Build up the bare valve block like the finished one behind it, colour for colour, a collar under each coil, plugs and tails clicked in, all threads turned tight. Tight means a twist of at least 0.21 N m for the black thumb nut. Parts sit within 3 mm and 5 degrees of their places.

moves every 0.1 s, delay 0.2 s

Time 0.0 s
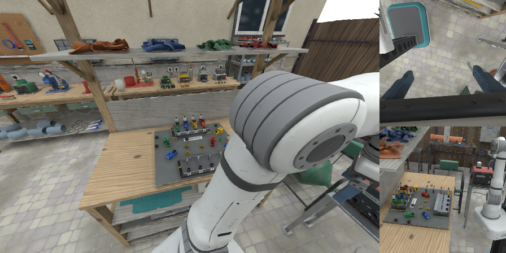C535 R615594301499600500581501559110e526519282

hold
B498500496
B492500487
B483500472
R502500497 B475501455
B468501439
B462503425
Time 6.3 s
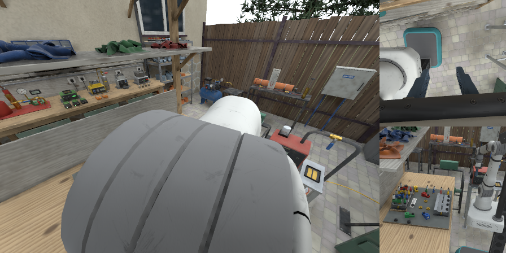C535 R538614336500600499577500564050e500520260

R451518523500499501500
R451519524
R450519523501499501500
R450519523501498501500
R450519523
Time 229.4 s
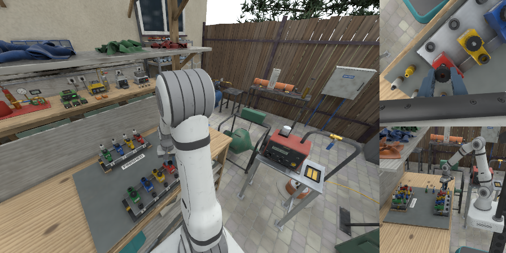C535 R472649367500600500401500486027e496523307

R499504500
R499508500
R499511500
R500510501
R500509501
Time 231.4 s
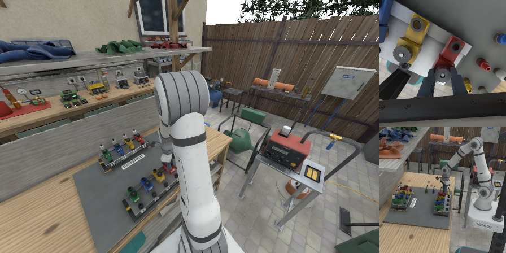C535 R472654367501600500529500596027e494524312

R500502500500563500500
R500502500500563500500
R500502500500563501500
R500502500500563501500
R500502500500563501500
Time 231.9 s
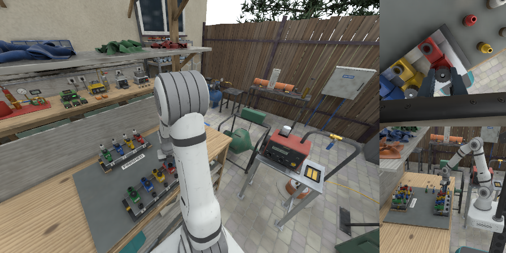C535 R472654367500600500600500504027e495524311

R500502500500563501500
R500502500500563501500
R500502500500563501500
R500502500500564501500
R500502500501564501500
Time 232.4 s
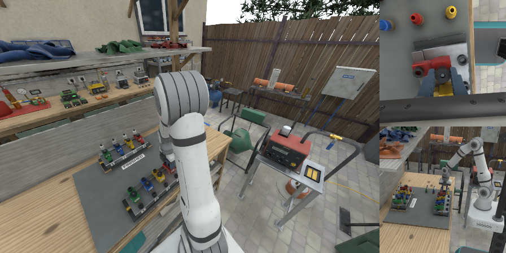C535 R471654367500600500547500412027e494525312

R500502500501563500500
R500502500500563500500
R500502500500563501500
R500502500500559501510
R500502500500538500508
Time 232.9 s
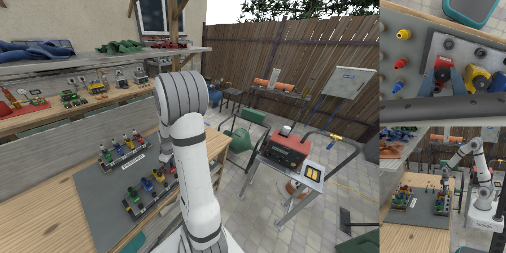C535 R471654367500600500441500419027e494525312

R500502500500516500500
hold
R500499500500496500500
R500499500500475500500
R500500500500452500500
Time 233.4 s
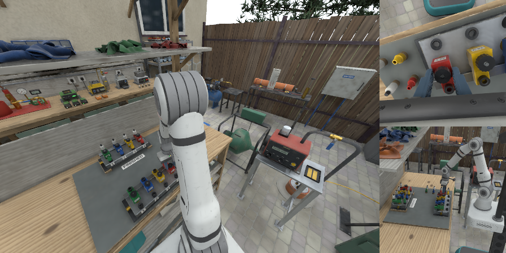C535 R471655367500600500418500442035e494525312

R500500499500440500500
R500499499500438500500
R500499500500438500500
R501500500500438499500
R500500500500437499500
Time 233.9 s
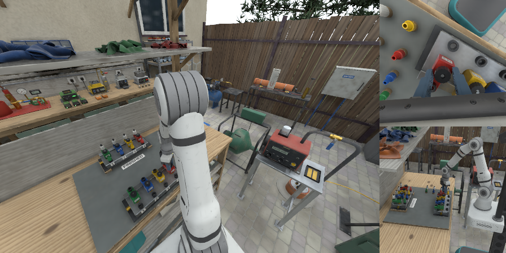C535 R471655367500600500504500400035e494525312

R500500500500437500500
R500499500500438500500
R501499500500438499500
R500500500500437499500
R500500500500437500500
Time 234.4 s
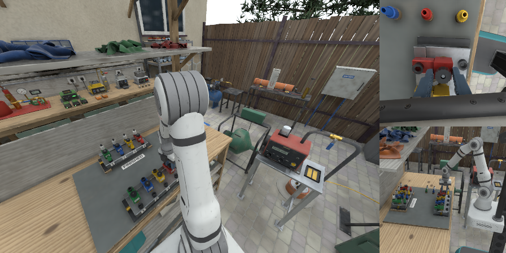C535 R471655367500600500592500460035e494525312

R500500500500438500500
R500499500500438499500
R500500499500438499500
R500500500500437499500
R501500500500437499500
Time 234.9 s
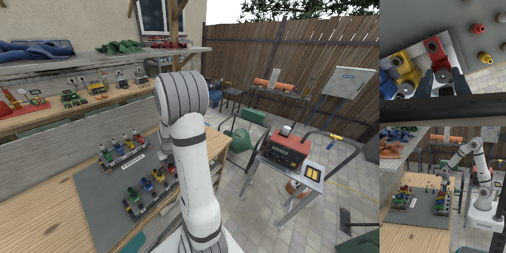C535 R471655367500600500576500565035e494525312

R500499500500438499500
R500499500500438500500
R500499500500438500500
R501500500500437499500
R500500500500437499500
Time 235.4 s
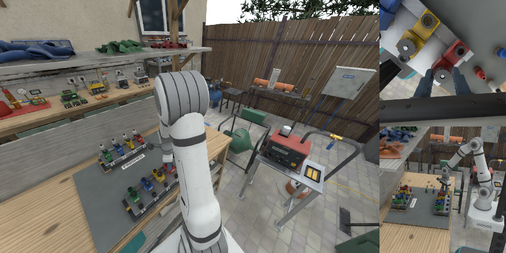C535 R471654367500600500474500597035e495524311

R500500500500438499500
R500500500500438500500
R500499499500438500500
R501499500500442499484
R501500500500462499500
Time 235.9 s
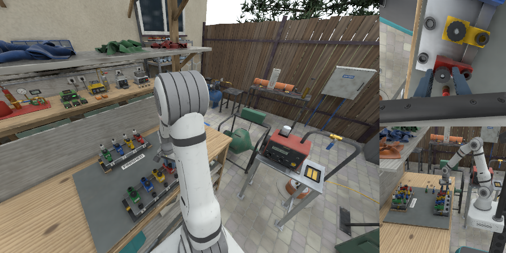C535 R471654367500600500404500530035e494524311

R500500500500485500500
hold
hold
hold
R500500500500525500500
R500500500500550501490
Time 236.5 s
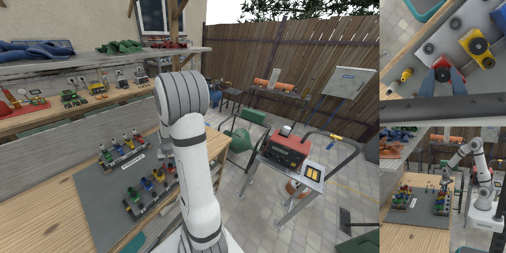C535 R472654367501600500401501485026e495524311

R500500500500561501500
R500500500500562501500
R500500500500563501500
R500500500500563501500
R500500500500562501500
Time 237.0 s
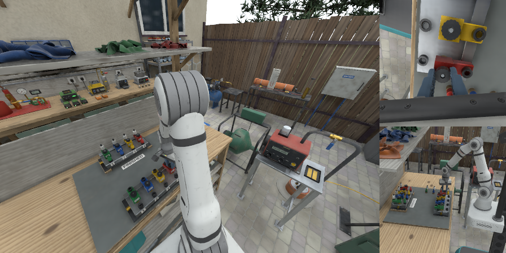C535 R472654367501600500427501568026e494524311

R500500500501562501500
R500500500501563500500
R500500500500563500500
R500500500500562500500
R500500500501562500500
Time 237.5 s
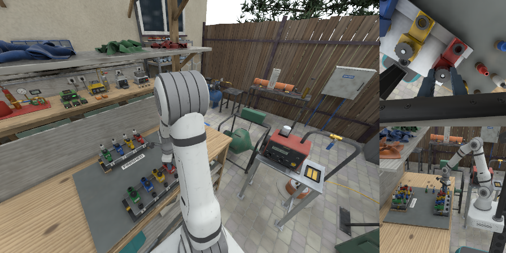C535 R472654367501600500530500595026e494525312

R500500500501563501500
R500500500501563501500
R500500500500562500500
R500500500500562501500
R500500500500563501500
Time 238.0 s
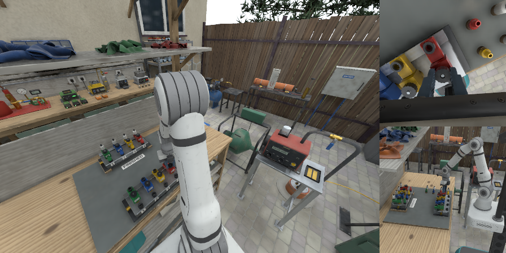C535 R472654367501600500599499515026e494524312

R500500500500563501500
R500500500500562501500
R500500500500562501500
R500500500501563501500
R500500500501563501500
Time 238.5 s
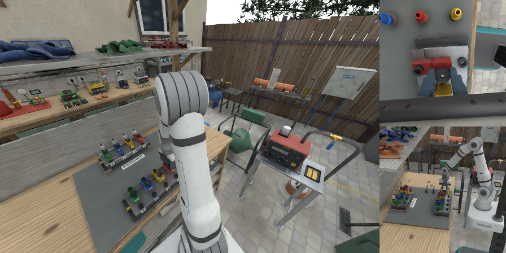C535 R472654367501600500557499418026e494525312

R500500500501562501500
R500500500501562500500
R500500500500563500500
R500500500500559500510
R500500500501538500509
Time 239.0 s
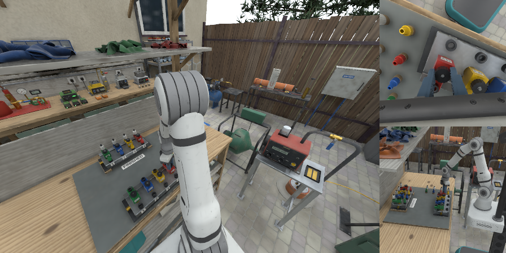C535 R471655367500600500460500408026e494525312

hold
R500500500500502500500
R500500500500496500500
R501500500500475500500
R501500499500452500500
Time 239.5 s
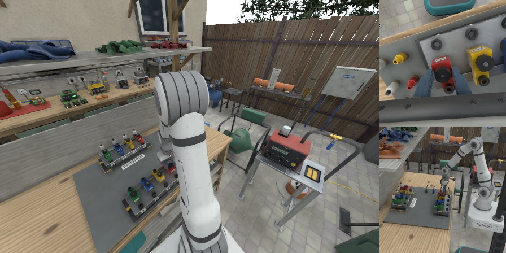C535 R471655367500600500418500443035e494525312

R500500499500440499500
R500500500500438499500
R500500500499438499500
R500500500499438500500
R500500500500437500500
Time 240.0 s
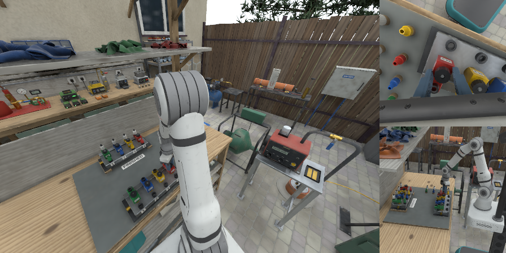C535 R472655367501600500492501400035e494525312

R500499500500437500500
R500499500500437499500
R500500500500438499500
R500500500500438500500
R500500500500438500500
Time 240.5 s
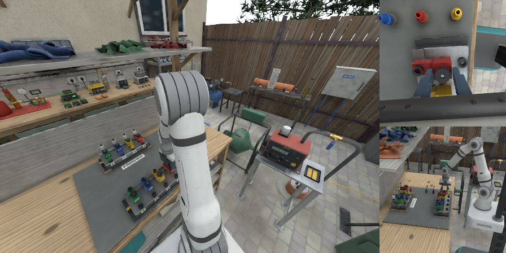C535 R471655367501600500587500450035e494525311

R500500500500437499500
R500500500500437499500
R500500500500438499500
R501500500500438499500
R500500500500438499500
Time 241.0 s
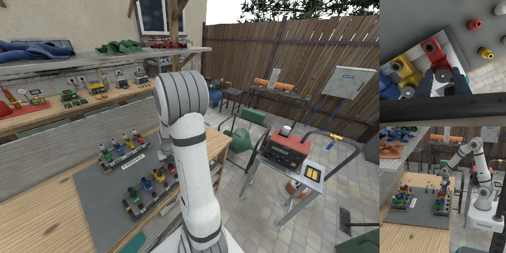C535 R472655367500600500583500556035e495525312

R500499500499437500500
R500499500499437500500
R500500500500438500500
R500500500501438499500
R500500500500438499500
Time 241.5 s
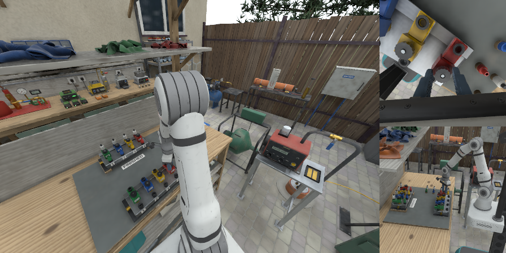C535 R472655367500600500485500599035e494525312

R500500500500437500500
R500500500500437500500
R500499500500438500500
R500499500500442499484
R500500500500463500500
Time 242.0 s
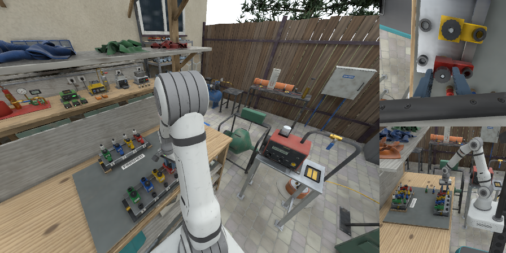C535 R472655367500600500408500540035e494525312

R500500500500485500500
hold
hold
hold
R500500500500500500493
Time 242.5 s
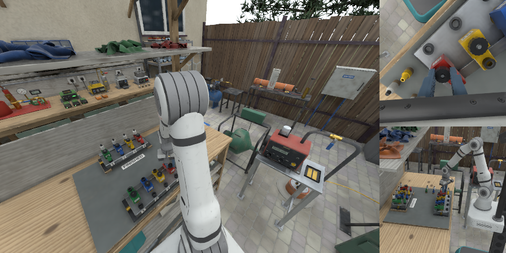C535 R471655367500600500401500485025e494525312

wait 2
R500500500500525500500
R500500500500550500500
R500500500500562500500
R500500500500562500500
R500500500500562501500
R500500500501563501500
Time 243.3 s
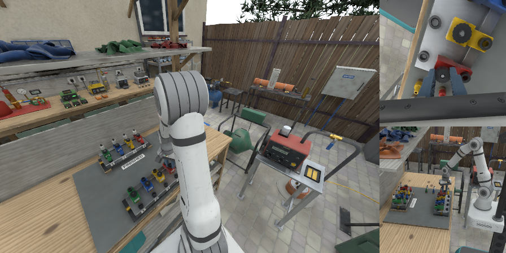C535 R472655367500600500414501550025e494525312

R500500500501563500500
R500500500500562501500
R500500500500562501500
R500500500501563501500
R500500500501563500500
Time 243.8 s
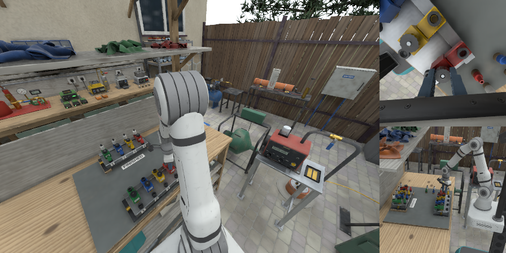C535 R472655367501600500496500600025e494525312

R500500500501562500500
R500500500501562501500
R500500500501563501500
R500500500500563500500
R500500500500562500500
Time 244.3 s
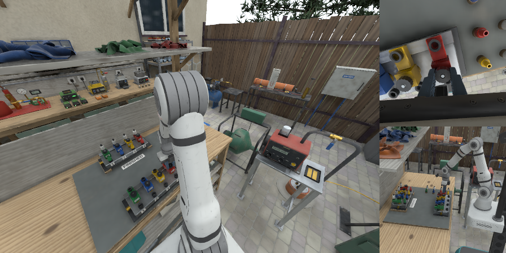C535 R472655367500600500593500536025e494525312

R500500500500562501500
R500500500500563501500
R500500500500563501500
R500500500501563501500
R500500500501562501500
